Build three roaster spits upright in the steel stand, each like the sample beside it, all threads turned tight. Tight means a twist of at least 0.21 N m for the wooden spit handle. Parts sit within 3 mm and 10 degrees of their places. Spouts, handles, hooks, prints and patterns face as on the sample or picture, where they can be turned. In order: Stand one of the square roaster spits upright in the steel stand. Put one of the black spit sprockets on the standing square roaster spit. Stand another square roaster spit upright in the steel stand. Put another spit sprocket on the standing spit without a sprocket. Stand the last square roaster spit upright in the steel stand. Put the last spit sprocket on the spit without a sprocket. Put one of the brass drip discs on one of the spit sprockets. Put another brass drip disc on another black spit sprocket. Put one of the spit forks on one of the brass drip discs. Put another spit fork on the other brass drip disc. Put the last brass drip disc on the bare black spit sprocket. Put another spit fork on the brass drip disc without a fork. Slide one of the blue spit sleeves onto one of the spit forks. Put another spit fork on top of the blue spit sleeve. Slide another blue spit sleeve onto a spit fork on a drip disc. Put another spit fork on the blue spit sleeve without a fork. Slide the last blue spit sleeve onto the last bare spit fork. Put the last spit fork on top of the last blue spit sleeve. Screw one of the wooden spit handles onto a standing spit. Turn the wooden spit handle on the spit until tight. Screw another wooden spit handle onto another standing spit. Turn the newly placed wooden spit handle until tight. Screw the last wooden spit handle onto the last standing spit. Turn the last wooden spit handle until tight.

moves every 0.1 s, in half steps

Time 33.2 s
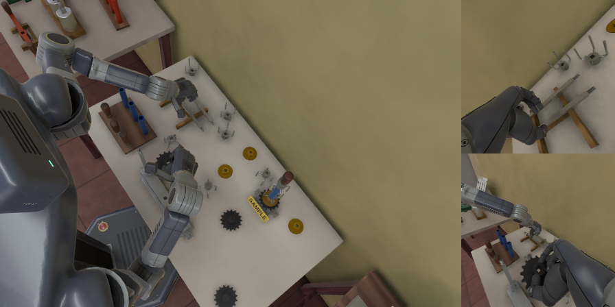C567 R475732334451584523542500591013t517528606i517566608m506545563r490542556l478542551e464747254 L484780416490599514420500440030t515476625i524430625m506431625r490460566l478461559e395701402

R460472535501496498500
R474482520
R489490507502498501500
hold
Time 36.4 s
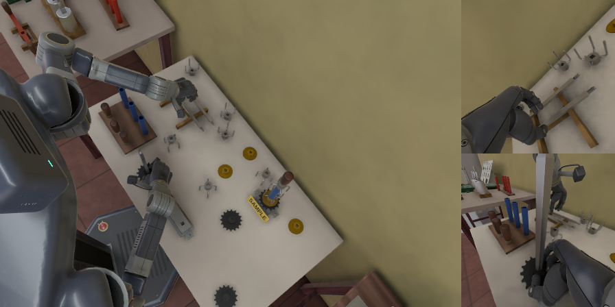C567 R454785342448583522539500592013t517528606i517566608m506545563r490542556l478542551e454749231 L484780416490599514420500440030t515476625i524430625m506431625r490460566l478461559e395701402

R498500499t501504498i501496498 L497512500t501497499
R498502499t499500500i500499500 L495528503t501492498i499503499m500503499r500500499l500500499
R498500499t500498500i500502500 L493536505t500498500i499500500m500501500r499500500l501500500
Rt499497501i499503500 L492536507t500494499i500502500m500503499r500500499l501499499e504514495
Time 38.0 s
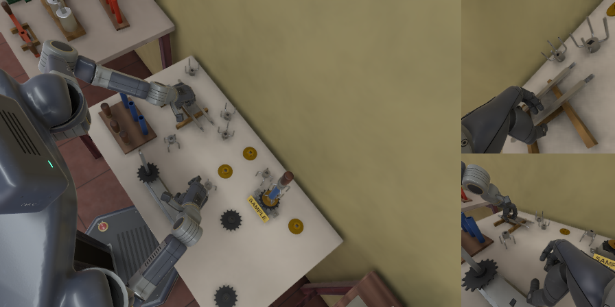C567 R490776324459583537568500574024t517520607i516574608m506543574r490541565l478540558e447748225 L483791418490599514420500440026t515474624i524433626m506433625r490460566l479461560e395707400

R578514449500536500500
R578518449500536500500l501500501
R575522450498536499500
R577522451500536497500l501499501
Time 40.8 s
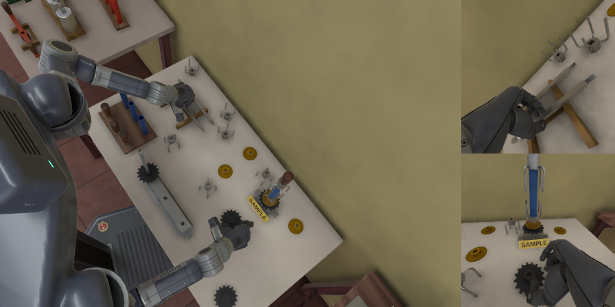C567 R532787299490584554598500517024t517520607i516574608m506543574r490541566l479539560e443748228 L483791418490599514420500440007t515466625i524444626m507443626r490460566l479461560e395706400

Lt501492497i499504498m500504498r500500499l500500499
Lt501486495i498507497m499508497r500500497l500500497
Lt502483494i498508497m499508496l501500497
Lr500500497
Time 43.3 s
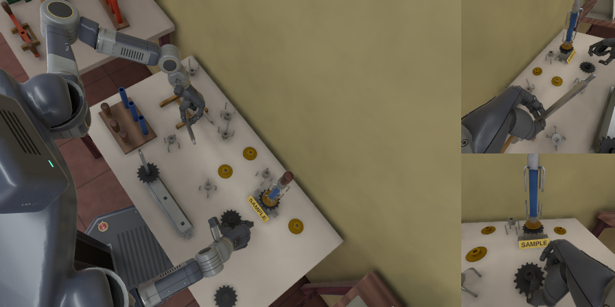C567 R532787299490584554598500517024t517520607i516574608m506543574r490541566l479539560e443748228 L489756382473588460405469494005t515464624i524444625m506444625r490457556l478458551e404680410

L499482440468522505500
L497484442469520506500
L496488441471520505500
L493492438469522504500
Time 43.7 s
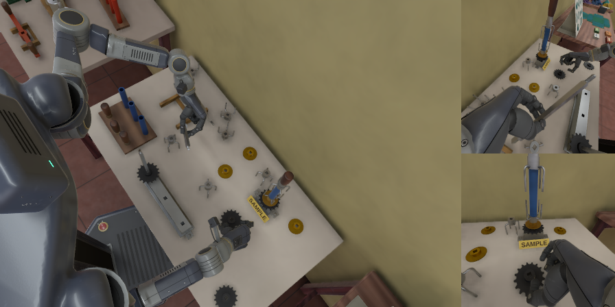C567 R532787299490584554598500517024t517520607i516574608m506543574r490541566l479539560e443748228 L489752367461573444408467520005t515464624i524444625m506444625r490457556l478458551e410688410

L490494439471522505500
L489496440471520505500e529534495
L487498439471520505500e529536492
L483502438471522505500e530542488
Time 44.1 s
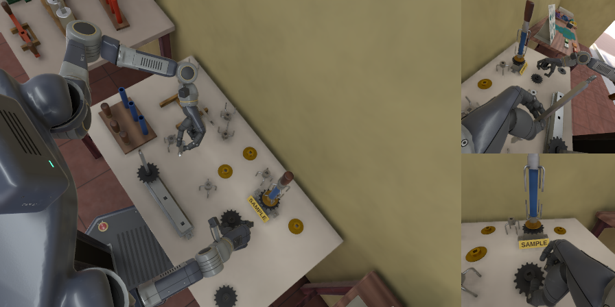C567 R532787299490584554598500517024t517520607i516574608m506543574r490541566l479539560e443748228 L486751354449558436414471542005t515464624i524444625m506444625r490457556l478458551e415697408

L481504437469522504500e530544485
L481508437469522504500e531544484
L478510437471520505500
L476510437471520505500
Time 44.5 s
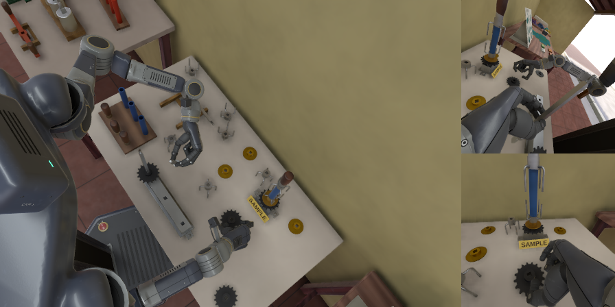C567 R532788299490584554598500517024t517520607i516574608m506543574r490541566l479539560e443748228 L481753340436540434424481562005t515464624i524444625m506444625r490457556l478458551e422707404

L474512436471522505500
L476512437471522505500
L477510439472520503500e535540472
L481510447478516503500i497509497m500507497
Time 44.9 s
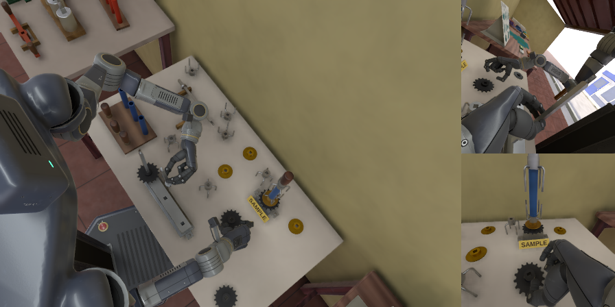C567 R532788299490584554598500517024t517520607i516574608m506543574r490541566l479539560e443748228 L476755327425523439436494576005t515464624i524444625m506444625r490457556l478458551e428717398

L485506460483512502500
L490502477490508503500
L495500491
hold
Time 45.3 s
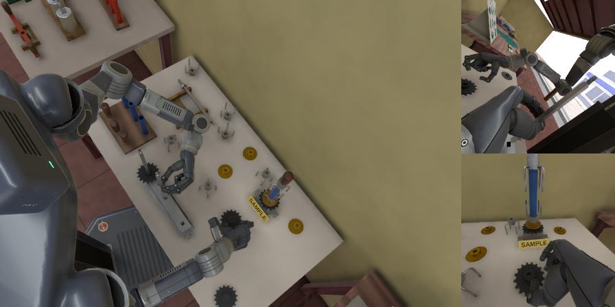C567 R532787299490584554598500517024t517520607i516574608m506543574r490541566l479539560e443748228 L473755321420517442441500581005t515464624i523445625m507444625r490457556l478458551e432721395

hold
Ll501501503
hold
hold
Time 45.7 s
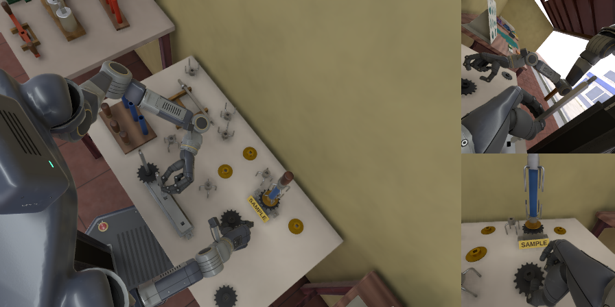C567 R532787299490584554598500517024t517520607i516574608m506543574r490541566l479539560e443748228 L473756321421517442441500581005t515464624i523445625m507444625r490457556l478459553e431721395

Lr500499499l501501502
hold
hold
hold
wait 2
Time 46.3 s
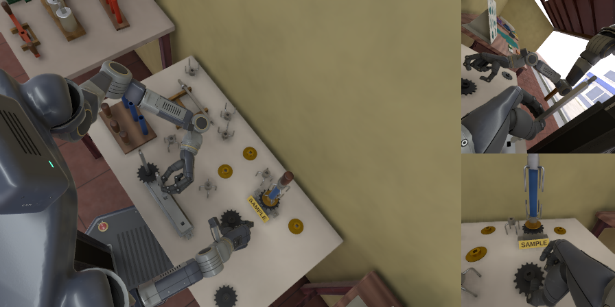C567 R532787299490584554598500517024t517520607i516574608m506543574r490541566l479539560e443748228 L473755321421517442441499581005t515464624i523445625m507444625r490457556l479460554e431721395

L498504499500496500500
L498508499499492502500
L498510499499492502500
L497510500
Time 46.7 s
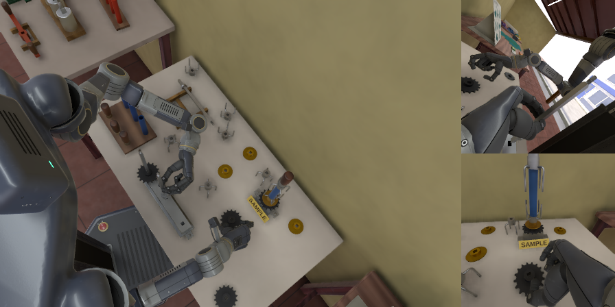C567 R532787299490584554598500517024t517520607i516574608m506543574r490541566l479539560e443748228 L473757321423516438437500578005t515464624i523445625m507444625r490457556l479460554e429722394

L497512500500498500500
L498512499
L500512497
L498512499
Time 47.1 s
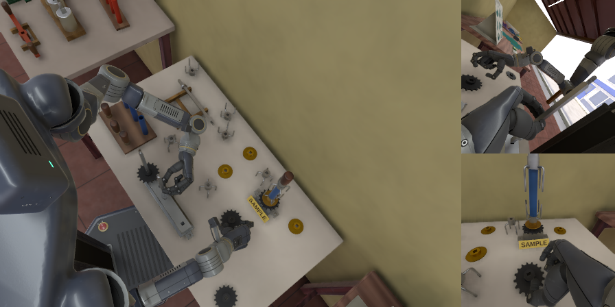C567 R532787299490584554598500517024t517520607i516574608m506543574r490541566l479539560e443748228 L473760321424516437437500577005t515464624i523445626m507444625r490457556l479460554e429724393

hold
hold
hold
L498510499
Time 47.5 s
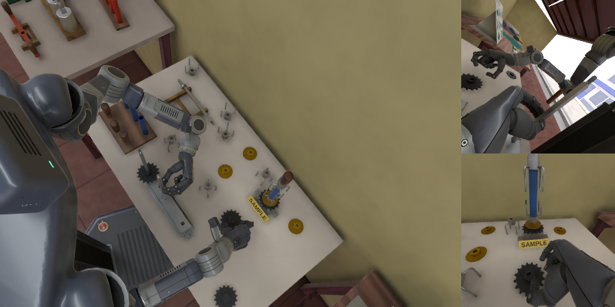C567 R532787299490584554598500517024t517520607i516574608m506543574r490541566l479539560e443748228 L473761321424516437437500577005t515464624i523445625m507444625r490457556l479460554e429724393

L498520499503498500500e507502498
L500524497e507502498
L498524499
L497520498
